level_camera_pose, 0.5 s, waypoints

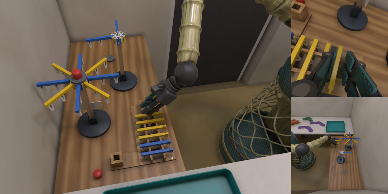R 9 678 512, -61 79 -9, -17 -1 99, 21. Base. Camera 1497, 0 76 65, 100 0 0
R502669378439579491483499599021 B500500500

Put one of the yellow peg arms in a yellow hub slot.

R502680378440579489482500598021
